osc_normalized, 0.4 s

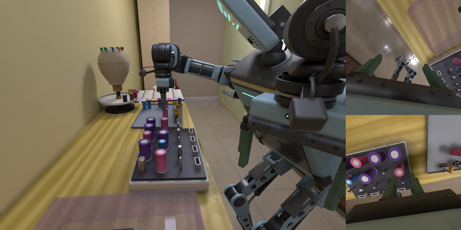R 479 -193 172, 1 -1 -100, -23 -97 1, 34. L 404 332 219, 0 0 -100, 47 -88 0, 110. Base. Camera 619 498 414, -23 -90 -38, -97 26 -2

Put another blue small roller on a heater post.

[-0.121, -0.519, -0.041, 0.007, 0.004, -0.349, 0.38, 0.000, 0.000, 0.000, 0.000, 0.000, 0.000, -1.00, 0.000, 0.000, 0.000]
